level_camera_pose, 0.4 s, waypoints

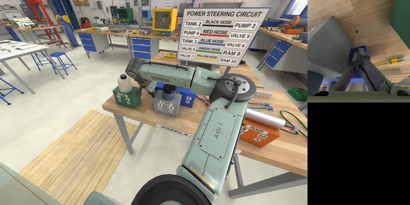R 5 404 524, 35 86 37, -75 2 66, 0. Base. Head 22 42. Camera 473, 0 67 74, 100 0 0
R501601381535586537425502566000 B500500500 E500500

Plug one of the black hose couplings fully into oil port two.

R502600384535585539425500567000
